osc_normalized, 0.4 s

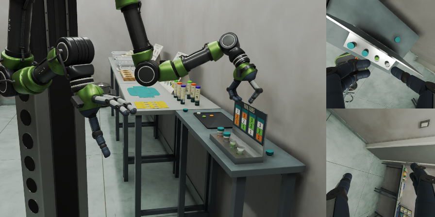R 429 -274 230, 83 -13 -54, 53 -8 84, 126, tips 0 -75 146, 12 74 147, -12 74 147. L 554 349 197, 9 -3 -100, 94 -33 9, 40, tips 0 29 129, 12 -28 131, -12 -28 130. Base. Camera 894 -847 484, -49 83 -26, 86 51 3

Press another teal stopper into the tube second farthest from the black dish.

[0.000, 0.002, 0.000, 0.000, 0.000, 0.000, -1.00, 0.000, 0.000, 0.000, 0.000, 0.000, 0.000, 0.000, 0.000, 0.000, 0.389, 0.179, -0.106, 0.005, 0.029, -0.233, 0.37, 0.000, 0.000, 0.000, 0.000, 0.000, 0.000, 0.000, 0.000, 0.000, 0.000, 0.000, 0.000]
